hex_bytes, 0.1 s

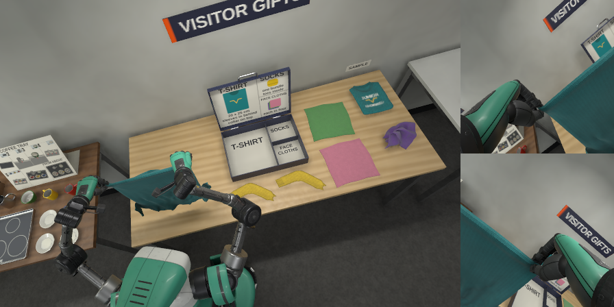R -348 921 459, -14 93 35, -31 -38 87, 0, tips 15 36 125, 21 50 125, 4 52 127, -12 47 122, -28 49 109. L -666 921 389, -3 92 38, 6 38 -92, 0, tips 14 -39 125, 21 -51 126, 4 -44 124, -12 -47 122, -28 -49 109. Base. Camera 2270, -14 87 47, 99 16 0

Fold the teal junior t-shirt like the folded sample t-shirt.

800800800800800800FFF800800800800800800800800800800800800800800800800800800800800800FFF800800800800800800800800800800800800800800800800800800
